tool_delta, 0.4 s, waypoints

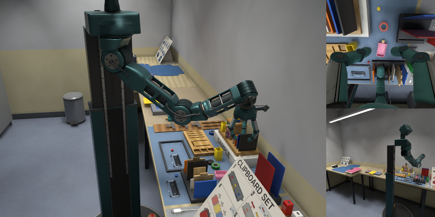R 348 559 994, 5 100 2, -34 3 -94, 48, tips 0 -32 153, 28 16 152, -28 16 152. Base. Camera 1569, 0 40 92, 100 -1 0

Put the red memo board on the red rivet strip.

R499499500500500500501t500500500i500500500m500500500 B566499485
